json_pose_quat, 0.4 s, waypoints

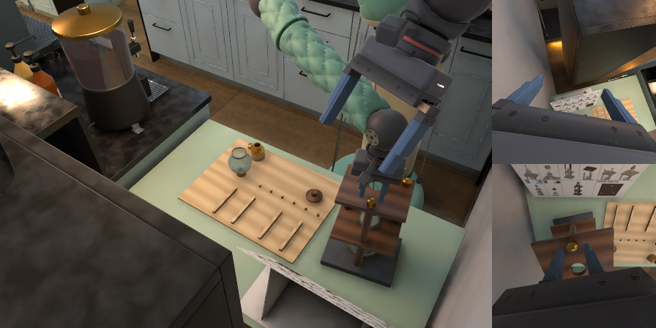R 843 249 343, 0 0 -100, 26 -97 0, 36. L 1129 298 774, 56 -20 -81, -40 -91 -6, 110. Camera 1533 449 1164, -53 -46 -72, -60 80 -7
{"right": {"position": [0.843, 0.249, 0.343], "rotation": [0.000, 0.992, 0.129, 0.001], "gripper": 0.036}, "left": {"position": [1.129, 0.298, 0.774], "rotation": [0.038, 0.928, -0.204, 0.309], "gripper": 0.110}}

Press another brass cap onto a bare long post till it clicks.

{"right": {"position": [0.844, 0.250, 0.329], "rotation": [0.002, 0.992, 0.129, 0.001]}, "left": {"position": [1.131, 0.299, 0.772], "rotation": [0.039, 0.930, -0.201, 0.305]}}
